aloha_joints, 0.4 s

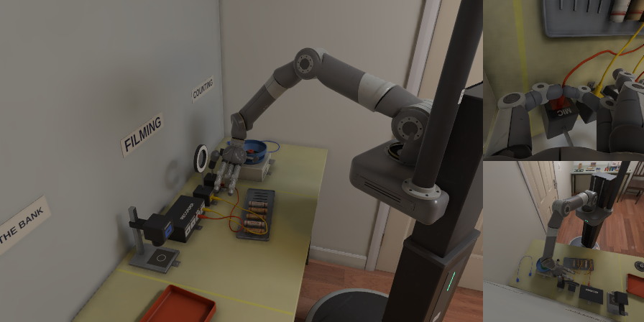R joints -9 68 10 73 8 54 -149, 643 279 28, -17 39 -90, -62 67 41, 0, tips 0 -14 158, 30 97 175, 0 8 160, -30 95 176. Torso joints 854. Base. Camera -379 960 834, 70 -52 -49, -60 -80 -1
[-0.159, 1.181, 0.172, 1.272, 0.131, 0.949, -2.594, 0.00, 0.000, -0.014, 0.158, 0.030, 0.097, 0.175, 0.000, 0.008, 0.160, -0.030, 0.095, 0.176, 0.854, 0.000, 0.000, 0.000]

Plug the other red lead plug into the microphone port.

[-0.156, 1.173, 0.178, 1.286, 0.135, 0.930, -2.591, 0.00, 0.000, -0.006, 0.154, 0.030, 0.094, 0.176, 0.000, -0.004, 0.153, -0.030, 0.095, 0.176, 0.853, 0.000, 0.000, 0.001]
